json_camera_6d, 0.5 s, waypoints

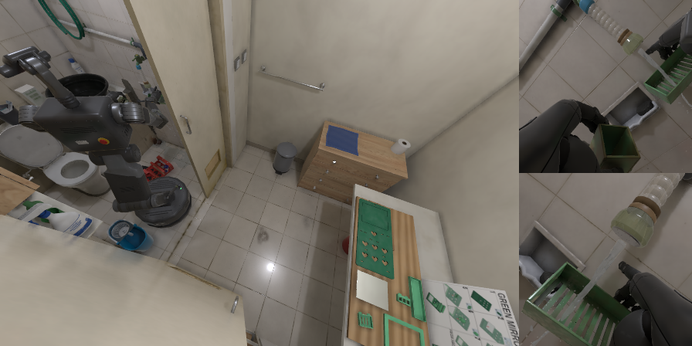R -945 -695 1623, -10 -5 99, 1 -100 -5, 96, tips 16 6 125, 26 145 95, 3 90 125, -13 89 121, -28 89 109. L -1184 -630 1500, -2 -3 100, -33 94 3, 42, tips 16 -17 124, 24 -74 125, 7 -75 125, -10 -43 56, -22 -41 51. Base. Camera 1964, 9 -53 -84
{"right": {"position": [-0.945, -0.695, 1.623], "rotation": [-0.995, -0.005, -0.102, 0.010, -0.999, -0.049], "gripper": 0.096, "thumb": [0.016, 0.006, 0.125], "index": [0.026, 0.145, 0.095], "middle": [0.003, 0.090, 0.125], "ring": [-0.013, 0.089, 0.121], "little": [-0.028, 0.089, 0.109]}, "left": {"position": [-1.184, -0.630, 1.500], "rotation": [0.945, 0.326, 0.031, -0.327, 0.945, 0.026], "gripper": 0.042, "thumb": [0.016, -0.017, 0.124], "index": [0.024, -0.074, 0.125], "middle": [0.007, -0.075, 0.125], "ring": [-0.010, -0.043, 0.056], "little": [-0.022, -0.041, 0.051]}, "base": [0.000, 0.000, 0.000]}

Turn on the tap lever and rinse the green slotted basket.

{"right": {"position": [-0.946, -0.695, 1.622], "rotation": [-0.995, -0.004, -0.101, 0.009, -0.999, -0.049], "gripper": 0.081, "thumb": [0.014, 0.027, 0.123], "index": [0.026, 0.146, 0.094], "middle": [0.004, 0.078, 0.124], "ring": [-0.012, 0.080, 0.121], "little": [-0.028, 0.090, 0.109]}, "left": {"position": [-1.184, -0.630, 1.500], "rotation": [0.945, 0.326, 0.031, -0.327, 0.945, 0.026], "gripper": 0.027, "thumb": [0.019, -0.055, 0.112], "index": [0.021, -0.056, 0.120], "middle": [0.006, -0.057, 0.119], "ring": [-0.010, -0.043, 0.055], "little": [-0.021, -0.041, 0.051]}, "base": [0.000, 0.000, 0.000]}
